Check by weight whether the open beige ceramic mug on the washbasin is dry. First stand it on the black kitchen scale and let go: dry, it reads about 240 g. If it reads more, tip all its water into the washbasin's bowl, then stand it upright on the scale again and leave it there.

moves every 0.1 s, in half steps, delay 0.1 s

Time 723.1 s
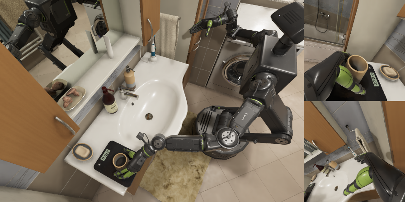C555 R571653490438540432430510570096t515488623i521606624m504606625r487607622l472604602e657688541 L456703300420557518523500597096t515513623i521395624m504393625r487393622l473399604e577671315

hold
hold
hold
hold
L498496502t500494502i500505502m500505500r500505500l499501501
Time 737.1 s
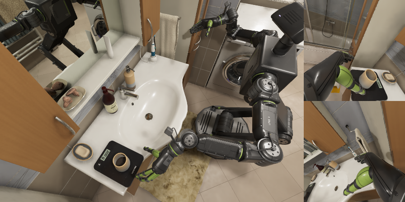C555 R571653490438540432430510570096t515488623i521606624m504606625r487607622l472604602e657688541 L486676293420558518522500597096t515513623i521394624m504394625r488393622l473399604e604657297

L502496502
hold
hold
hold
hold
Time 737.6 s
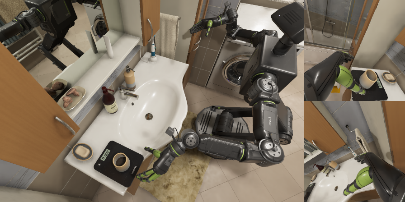C555 R571653490438540432430510570096t515488623i521606624m504606625r487607622l472604602e657688541 L486676293420558518523500597096t515513623i521394624m504394625r488393622l473399604e605657297

L500496504
hold
hold
L500498502
hold
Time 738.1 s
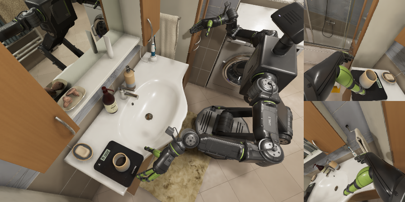C555 R571653490438540432430510570096t515488623i521606624m504606625r487607622l472604602e657688541 L486675294420558518523500597096t515513623i521394624m504394625r488393622l473399604e605657297

hold
hold
hold
hold
hold
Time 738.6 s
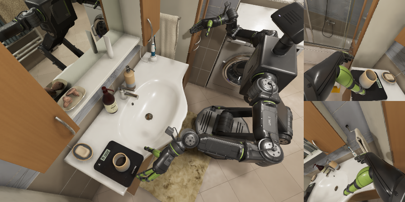C555 R571653490438540432430510570096t515488623i521606624m504606625r487607622l472604602e657688541 L486676294420558518523500597096t515513623i521394624m504394625r488393622l473399604e604657297

hold
hold
hold
hold
hold
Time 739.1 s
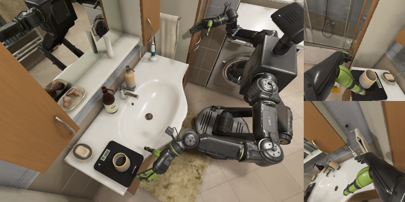C555 R571653490438540432430510570096t515488623i521606624m504606625r487607622l472604602e657688541 L486676294420558518523500597096t515513623i521394624m504394625r488393622l473399604e605657297

hold
hold
hold
hold
hold
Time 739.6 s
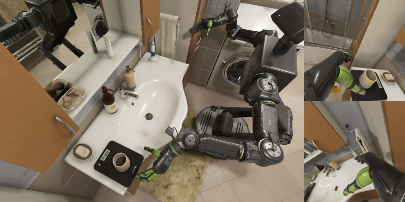C555 R571653490438540432430510570096t515488623i521606624m504606625r487607622l472604602e657688541 L486676294420558518523500597096t515513623i521394624m504394625r488393622l473399604e605657297

done
